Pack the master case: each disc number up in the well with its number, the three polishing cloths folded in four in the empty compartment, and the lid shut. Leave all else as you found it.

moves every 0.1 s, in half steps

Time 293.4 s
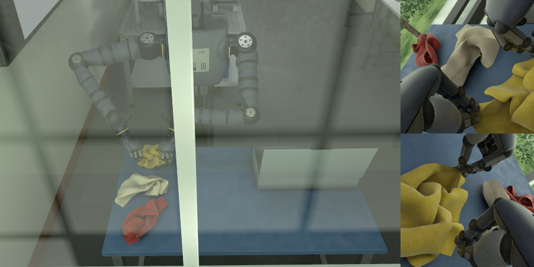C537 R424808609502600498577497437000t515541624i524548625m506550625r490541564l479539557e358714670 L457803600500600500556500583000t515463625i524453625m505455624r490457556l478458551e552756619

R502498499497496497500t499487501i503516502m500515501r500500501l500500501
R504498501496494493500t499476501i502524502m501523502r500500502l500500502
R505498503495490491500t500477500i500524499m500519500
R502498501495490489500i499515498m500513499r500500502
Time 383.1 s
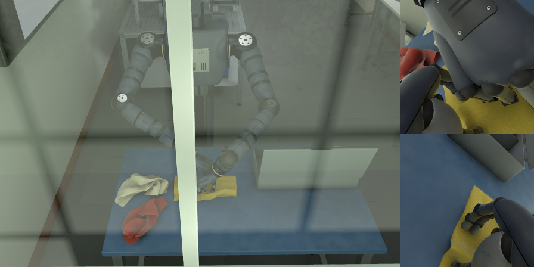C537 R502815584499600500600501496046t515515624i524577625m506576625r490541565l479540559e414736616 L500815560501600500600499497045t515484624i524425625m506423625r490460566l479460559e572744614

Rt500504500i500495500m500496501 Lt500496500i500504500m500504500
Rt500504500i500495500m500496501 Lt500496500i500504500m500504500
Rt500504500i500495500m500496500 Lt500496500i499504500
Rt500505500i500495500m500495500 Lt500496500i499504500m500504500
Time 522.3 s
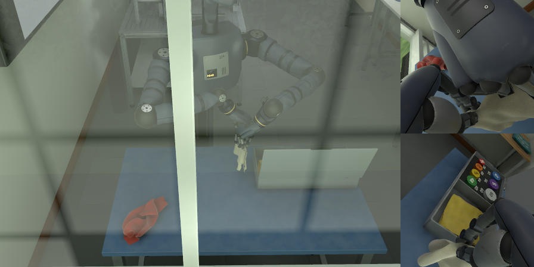C537 R543769604500600500600500502000t514536625i522550626m509551625r490543556l478542551e446720567 L543769581500600500600500502000t514462625i526452625m508450625r490457556l478458551e622718634

hold
hold
R500500500 L500500500
hold
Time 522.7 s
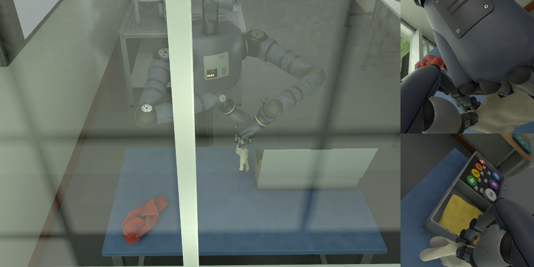C537 R543769604500600500600500502000t514536625i522550626m509551625r490543556l478542551e446720567 L543769581500600500600500502000t514462625i526452625m508449625r490457556l478458551e622718634

hold
hold
hold
hold
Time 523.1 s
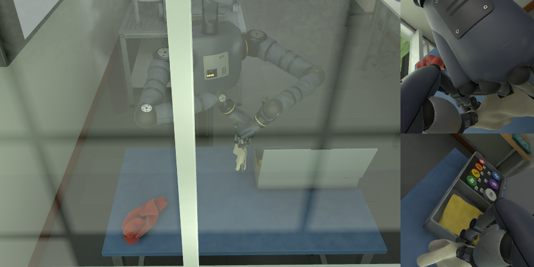C537 R543769604500600500600500502000t514536625i522550626m509551625r490543556l478542551e446720567 L543769581500600500600500502000t514462625i526452625m508449625r490457556l478458551e622718635

hold
hold
hold
hold
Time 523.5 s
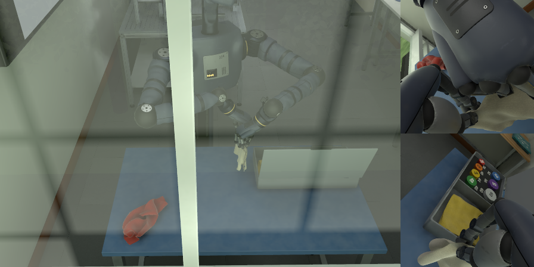C537 R543769604500600500600500502000t514536625i522550626m509551625r490543556l478542551e446720567 L543769581500600500600500502000t514462625i526452625m508449625r490457556l478458551e622718635

hold
hold
hold
hold
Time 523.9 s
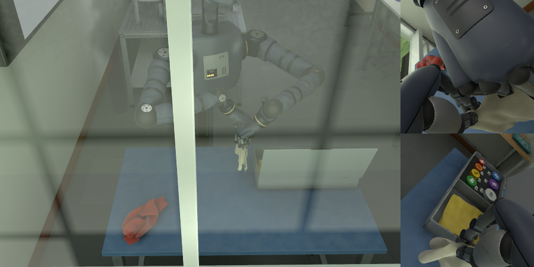C537 R543769604500600500600500502000t514536625i522550626m509551625r490543556l478542551e446720567 L543769581500600500600500502000t514462625i526452625m508449625r490457556l478458551e622718635

hold
hold
hold
hold
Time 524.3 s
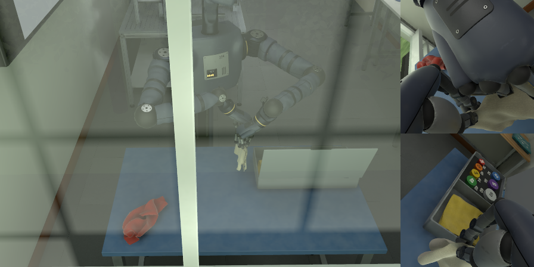C537 R543769604500600500600500502000t514536625i522550626m509551625r490543556l478542551e446720567 L543769581500600500600500502000t514462625i526452625m508449625r490457556l478458551e622718635

hold
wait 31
R509506502 L509504502
R520512502 L521512500
R533520505500502500500 L534520500500502500500
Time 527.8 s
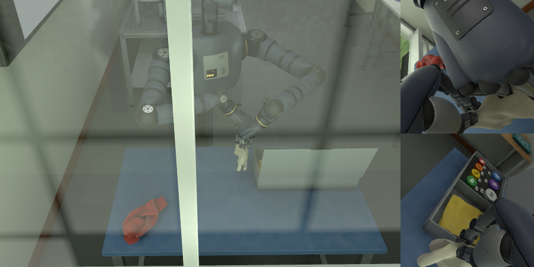C537 R545770604500600500600500502000t514536625i522550626m509551625r490543556l478542551e448721567 L545770581500600500600500502000t514462625i526452625m508449625r490457556l478458551e623718636

R542524506 L540526502
R545530505500502500500 L545530503500502500500
R545532505 L547532503
R546536507 L547534503
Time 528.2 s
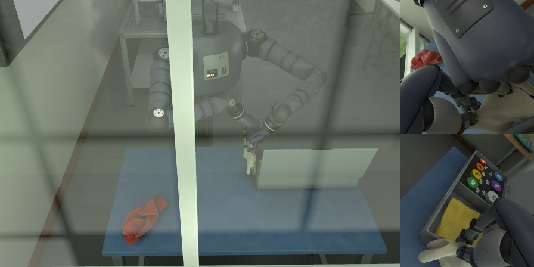C537 R554776605500600500600500501000t514536625i522550626m509551625r490543556l478542551e458726568 L554776582500600500600500501000t514462625i526452625m508449625r490457556l478458551e626722641

R548538506 L547536503
R550538506 L551538501
R552538505 L552538501e512508519
R553538503 L554536500
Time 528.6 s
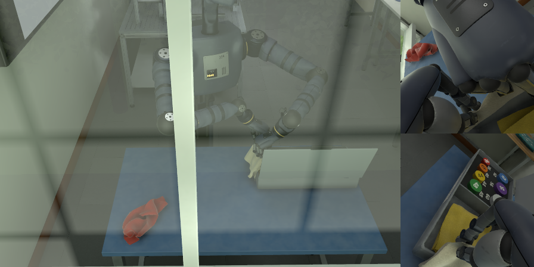C537 R565784606500600500600500500000t514536625i522550626m509551625r490543556l478542551e468731570 L565784582500600500600500501000t514462625i526452625m508449625r490457556l478458551e629725646

R555536502e552514514 L554534500
R553532503 L554532498
R552532501 L550530500
R549532502500500500500 L548530500501500502500
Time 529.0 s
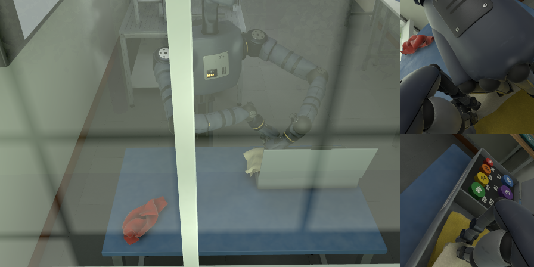C537 R575790606500600500600500501000t514536625i522550626m509551625r490543556l478542551e479734573 L575790582500600500600500501000t514462625i526452625m508450625r490457556l478458551e631727650

R545530503501500502500 L546528499
R542528502501500504500 L544528499501500504500
R540528502499500504500 L539528499500500506500
R538530501499500504500 L537530499500500508500
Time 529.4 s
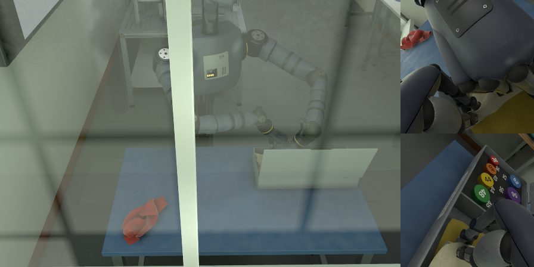C537 R584797606497600500600503501000t514536625i522550626m509551625r490543556l478542551e488737577 L585797583497600500600503501000t514462625i526452625m508450625r490457556l478458551e631731652

R536530502499500504500 L535528500501500510500
R532528503 L531526499500500508500
R528524502501500502500 L527524498500502506500
R521522502501500504500e521522523 L521522500499502504500
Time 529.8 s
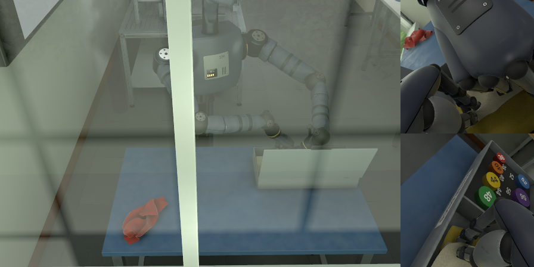C537 R592803606494600500600506500000t514536625i522550626m509551625r490543556l478542551e496739582 L592804583490599501599510500000t514462625i526452625m508450625r490457556l478458551e630734653

R517520501e515526523 L516518499499500502500
R513514502499500502500e510522520 L513514500
R509510502e507518517 L510510499501500502500
hold
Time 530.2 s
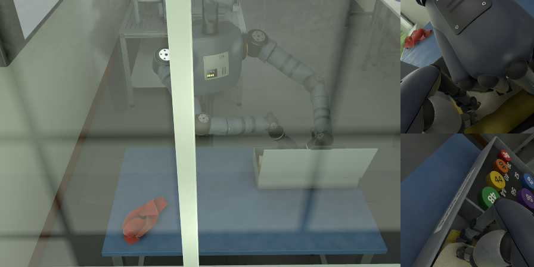C537 R595807606492600500600508500000t514536625i522550625m509551625r490543556l478542551e498743586 L596807583488599500599512500000t514462625i526452625m508450625r490457556l478458551e629736652

hold
hold
R501500502
R501500502
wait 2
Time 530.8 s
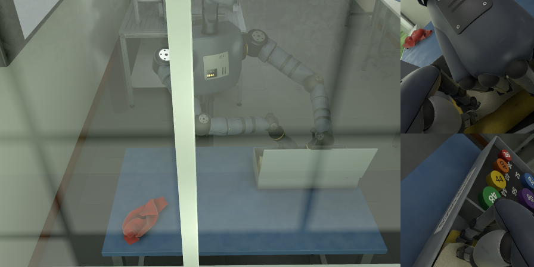C537 R596807606492600500600508500000t514536625i522550626m509551625r490543556l478542551e498744586 L596807583488599500599512500000t514462625i526452625m508450625r490457556l478458551e629736652

Li493513494m497513492
Rt504525490i499492496m497493495r500499502l500500501 Lt503478491i495507497m497506495r500501502l500500501
Rt502504497i502510501m498507499r500497503l501498505 Lt502498498i499492501m499491499r500503504l501502503
Rt502488499i501519500m499518500r500498508 Lt503514500i501481501m501482500r500501506l501502507
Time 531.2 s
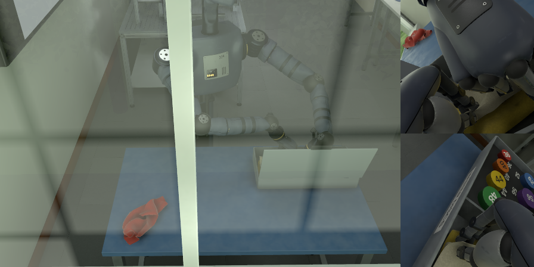C537 R595807606492600500600508500000t514538625i523552626m507554625r490542558l478541552e498744586 L596807583488599500599512500000t513462624i524450626m505447624r490458558l478459552e629736652

Rt501483500i500521500m499520501r500499505l501498506 Lt502518500i500477500m501479501r500501508l500501504
Rt500482501i500516499m499515501r500500503l500499504 Lt501517501i500481498l500500502
Rt500492500i500506499m499506500r500500502l500500503 Lt500507500i500491498m500494500r500501503l500500502
Rt500498500i500501500r500500502 Li500498500r500500501
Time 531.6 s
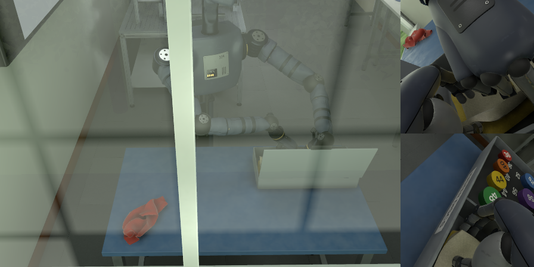C537 R595807607492600500600508501037t515521624i523573625m506573625r490540563l479539559e498744586 L596807582488599500599512500037t515479624i524427625m506427625r490460566l478460557e628736652

Rm500499500r500500502
Rr500500502 Ll500500501
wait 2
R500496500 L500496500
R502492499 L502492501
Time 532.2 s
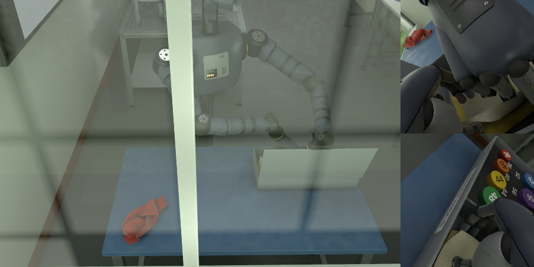C537 R595807607492600500600508500036t515521624i523572626m506572625r490540566l479539559e498744586 L596807582488599500599512500037t515479624i524428626m506427625r490460566l478460559e629736652

R504488499 L504488501
R506484500 L504486501
R507482502 L506482500e509484502
R505480503 L506478500499500498500
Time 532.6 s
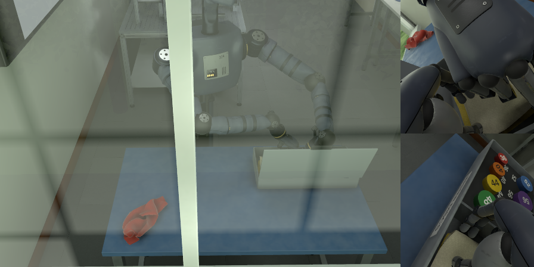C537 R597804606492600500600508500036t515521624i523572626m506572625r490540566l479539559e499742586 L597804583488599500599512500037t515479624i524428626m506427625r490460566l478460559e630734653

R504476501501500498500 L506476500
R504472501 L502474501501500498500
R500470500499500498500 L500470500501500496500
R494466500499500496500 L494466500
